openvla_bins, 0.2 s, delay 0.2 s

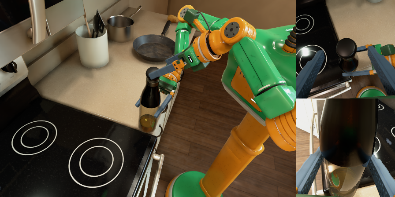R -2 38 713, -56 77 -30, -81 -44 39, 72. L 41 -89 577, -63 19 76, 57 -55 61, 80. Camera 680, 8 -70 -71

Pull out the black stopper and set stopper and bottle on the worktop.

128 128 128 128 128 128 196 117 133 143 128 127 126 204
